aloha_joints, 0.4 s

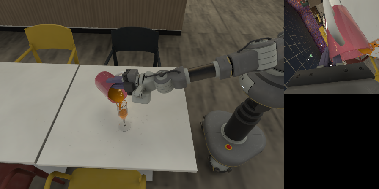R joints -43 83 -57 46 -38 15 25, 850 240 1017, 95 -19 -26, -20 26 -95, 13. Torso joints 146. Camera 693 756 1524, 4 -67 -74, -100 -5 0
[-0.757, 1.441, -0.990, 0.805, -0.661, 0.265, 0.432, 0.14, 0.146]

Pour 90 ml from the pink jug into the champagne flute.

[-0.770, 1.450, -1.015, 0.814, -0.664, 0.264, 0.450, 0.00, 0.146]
